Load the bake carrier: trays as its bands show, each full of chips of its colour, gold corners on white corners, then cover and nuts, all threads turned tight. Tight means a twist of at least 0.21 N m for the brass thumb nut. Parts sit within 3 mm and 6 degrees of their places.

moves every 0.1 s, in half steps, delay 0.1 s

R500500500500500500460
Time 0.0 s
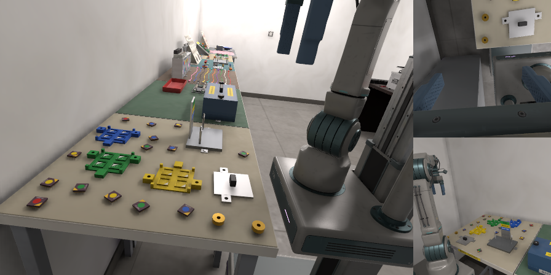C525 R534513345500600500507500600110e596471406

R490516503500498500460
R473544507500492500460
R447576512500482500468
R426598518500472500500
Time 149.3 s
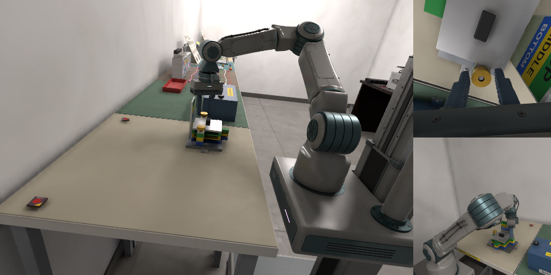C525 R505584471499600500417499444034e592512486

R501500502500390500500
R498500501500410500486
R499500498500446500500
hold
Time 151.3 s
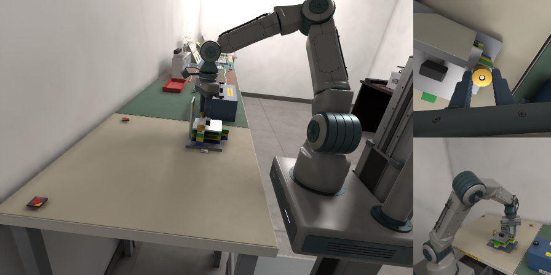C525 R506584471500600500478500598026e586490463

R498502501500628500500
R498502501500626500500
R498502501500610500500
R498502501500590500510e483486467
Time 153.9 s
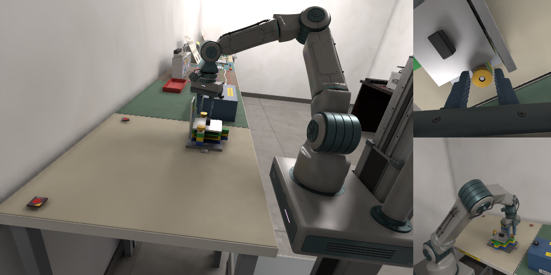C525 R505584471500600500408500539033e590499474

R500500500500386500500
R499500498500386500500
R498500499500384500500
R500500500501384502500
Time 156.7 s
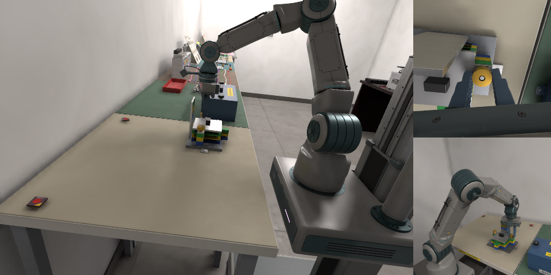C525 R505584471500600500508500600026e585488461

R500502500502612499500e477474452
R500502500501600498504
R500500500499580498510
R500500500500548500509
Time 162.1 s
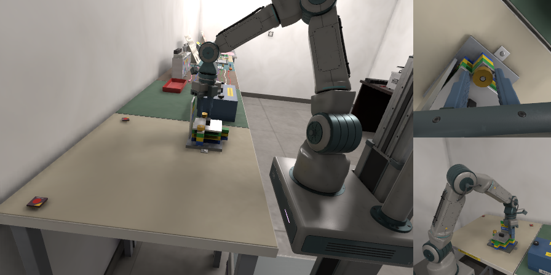C525 R505585471499600500575501566034e581484453

hold
hold
hold
R500498500500468500500
R500498500500434500500
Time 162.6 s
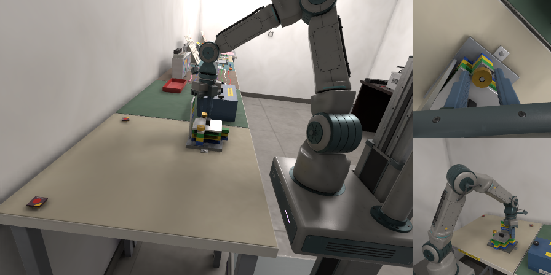C525 R505585471499600500571500570034e581484454

R500500500500404500500e515516531
R500500500500388500500
R499500498500378500500
R500500500500376500500
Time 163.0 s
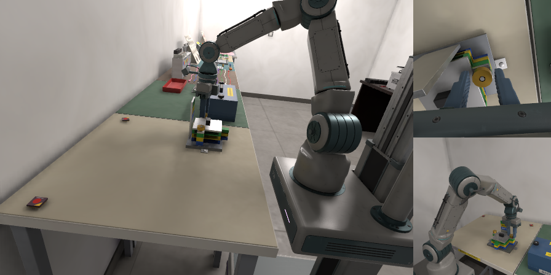C525 R505584471500600500506500600034e585489462

R500500500500376500500e521534548
R499500498501376502500
R499500498501376502500
R500500500500376500500
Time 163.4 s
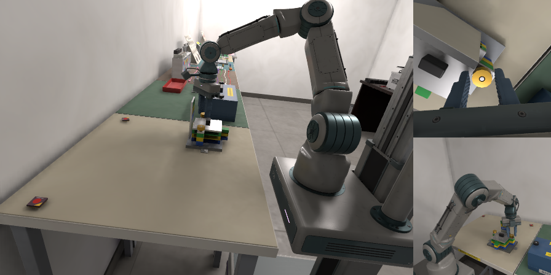C525 R505584471499600500437500577034e588494469

R500500500500376500500
R500500500500376500500
R500502500500376500500
R499502498500376500500
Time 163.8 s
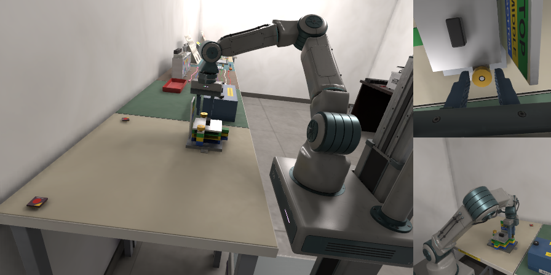C525 R506584471500600500400500503034e591504480

R499500498501376502500
R500498500501378502500
R500500500500392500500
R498502501500412500486
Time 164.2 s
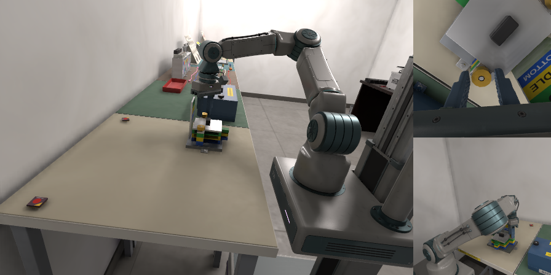C525 R506584471500600500438500422034e592517489

R499500498500448500500
hold
hold
R499500498500506500500
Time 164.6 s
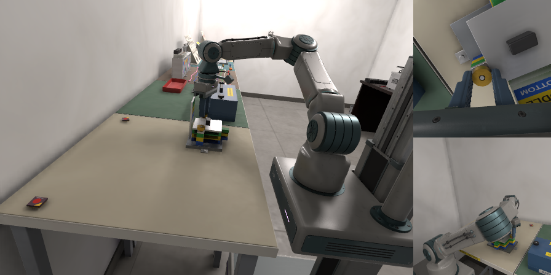C525 R506585472500600500458500409026e592520491

R499500498500532500492
R499500498500562500500
R501500498498594501504
R501500498498614501500
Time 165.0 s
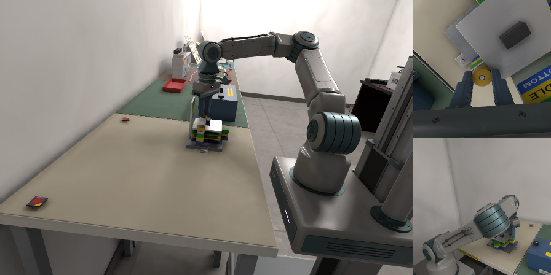C525 R506585472500600500428500431025e592515488

R501500498500624500500
R499500498499626498500
R499500496499626498500
R499500496499626498500
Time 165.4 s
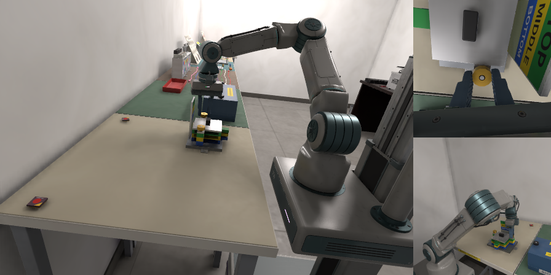C525 R506585472500600500400500498025e592506482

R499500498500626500500
R499500498500626500500
R498500499500626500500
R498500499500624500500
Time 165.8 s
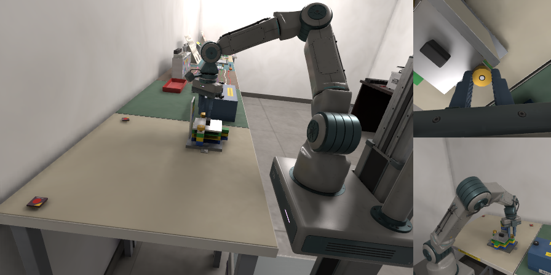C525 R506585471500600500442500581025e588494469

R498500499500624500500
R498500499500624500500
R498500501500626500500
R498500501500622500500
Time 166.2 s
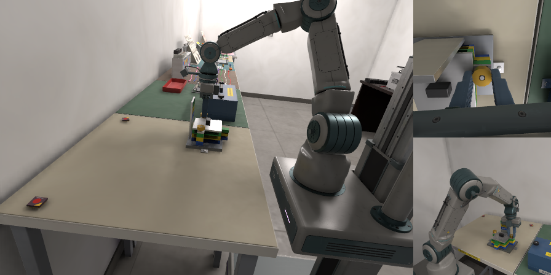C525 R506585471500600500523500597025e584487459

R496500501500608500500
R496500501500588500510e481484468
R497500503500552500509
hold
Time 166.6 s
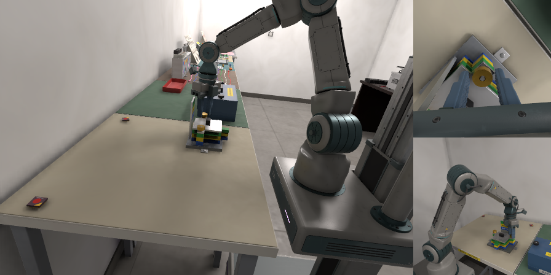C525 R505585471499600500573500568035e582485454

hold
R502500499500500500500
hold
hold
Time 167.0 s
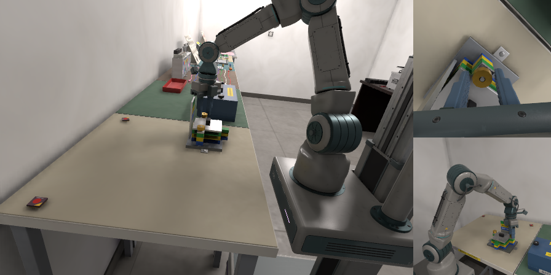C525 R505585471499600500576500565034e581484453

hold
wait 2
R500500500500472500500
R500502500500440500500
R500502500500410500500e513516532
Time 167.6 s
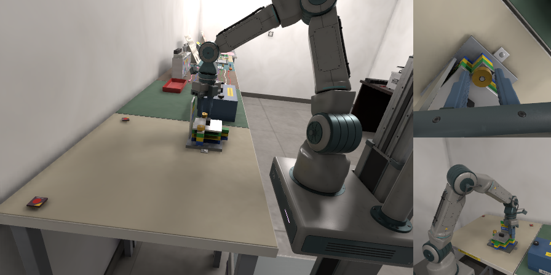C525 R505585471500600500562500578034e582485455

R500500500500394500500
R499500498500386500500
R500500500500384500500e520528544
R500500500500384500500
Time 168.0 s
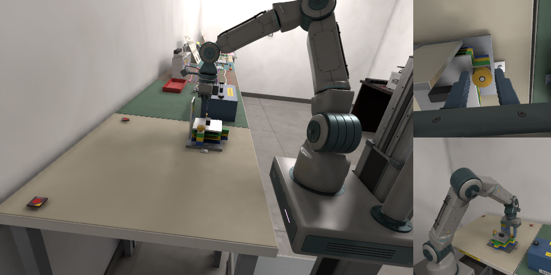C525 R505585471500600500501500600034e585488461

R499498498500384500500
R500500500500384500500
R500500500500384500500
R500500500500386500500
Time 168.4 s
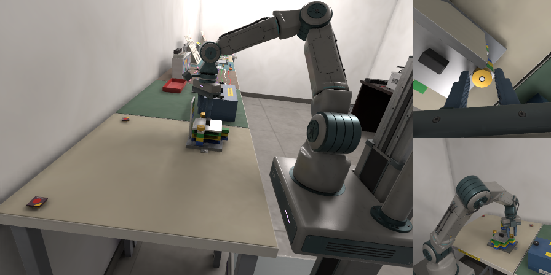C525 R505585471500600500422500563034e589498473

R499500498500386500500
R500500500500384500500
R500500500500386500500
R500500500500400500500
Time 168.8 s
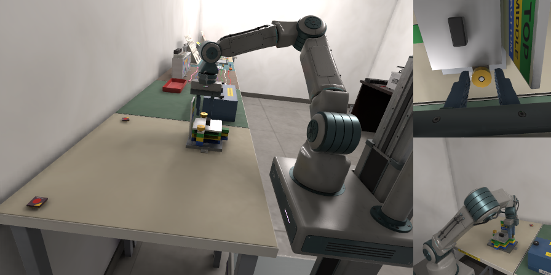C525 R505585471500600500401500489034e591507482

R499500498500420500484
R499500498500452500500
hold
hold
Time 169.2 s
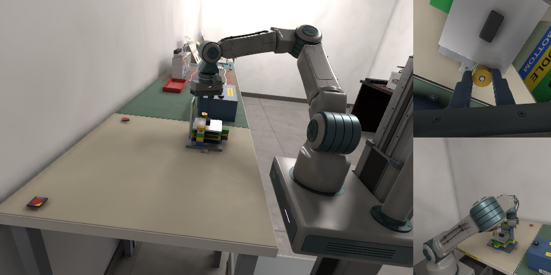C525 R506585471500600501412501453027e592512486

R498500499499504502500
R498500499499530502500
R498500499500560500500
R498502499500588500500
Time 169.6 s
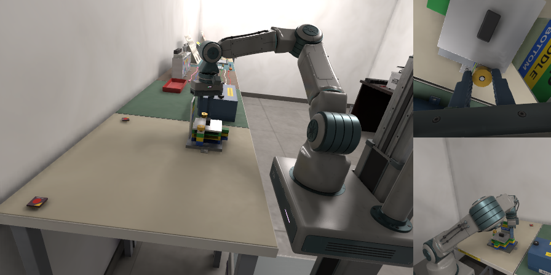C525 R506585471500600500405500470027e592510484

R500502500500606500500
R500502500500616500500
R500502500500618500500
R500502500500616500500
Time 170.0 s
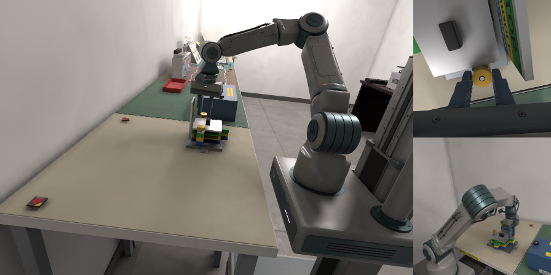C525 R506585471499600500410499544027e590500476

R500502500499616498500
R500502500499616498500
R500502500499616498500
R500502500499616498500
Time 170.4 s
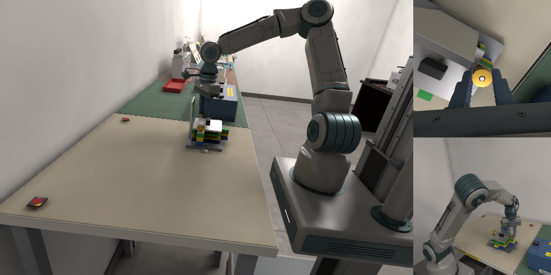C525 R505585471499600500459500591027e588494469

R500502500499616498500e476466449
R500502500500616500500
R500502500500614500500
R500500500500602500500
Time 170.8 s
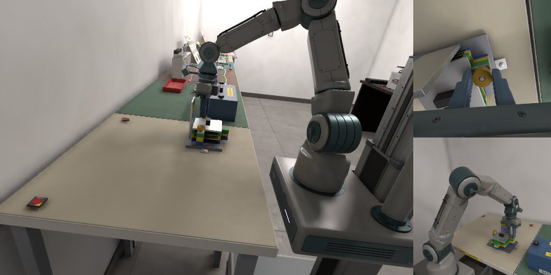C525 R505585471499600500537500593026e584487459

R498500501499580498508
R498500501500548500500
R500500500500520500500
hold
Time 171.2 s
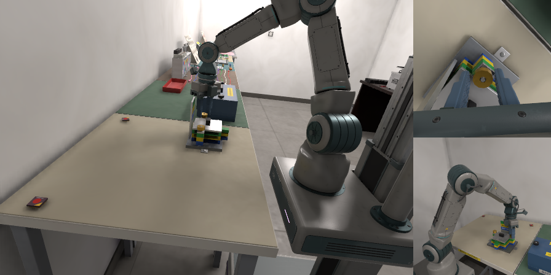C525 R505585471499600500576501565034e581484454

hold
hold
R500500500500472500500e501502504
R500500500500442500500
R500500500500416500500
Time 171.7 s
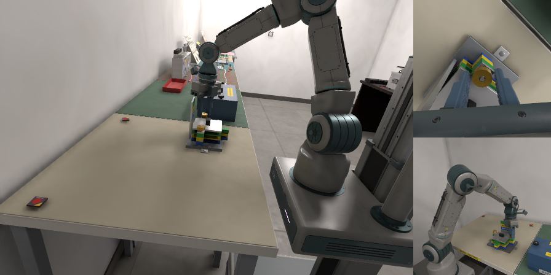C525 R505585471500600500568501574034e582485455

R501500502500402500500
R500500500501394502500e519522538
R500500500501392502500
R499498498500392500500
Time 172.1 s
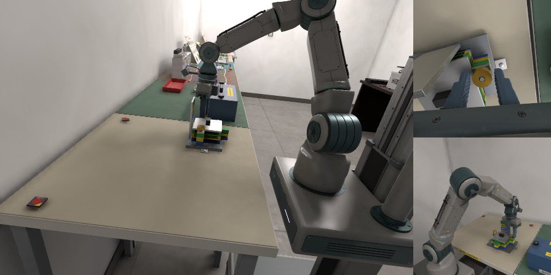C525 R505585471500600500516500599034e585488461

R500500500500394500500
R500500500500406500500
R500500500500424500484
R500500500500456500500
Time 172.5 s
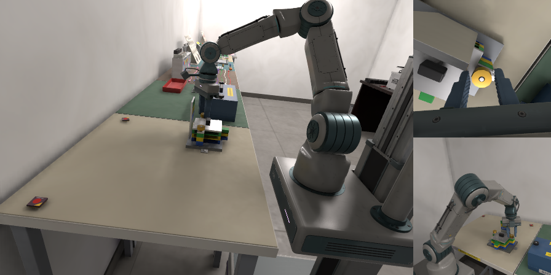C525 R505585471500600500448500585034e588494470

R500500500500482500500
hold
R500500500500506500500
R500500500500528500500
